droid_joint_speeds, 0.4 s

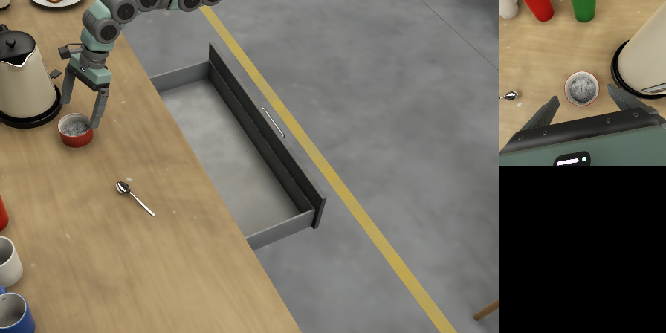R joints -5 15 -1 16 5 -28 -14, 811 101 980, 40 14 -91, 34 -94 0, 110. Torso joints 472. Base. Camera 1008 1246 2147, -34 -53 -78, -88 47 7

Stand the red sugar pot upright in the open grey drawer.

[0.00, 0.11, -0.01, -0.26, 0.01, 0.23, -0.07, 0.10, 0.000, 0.000, 0.000, 0.000]
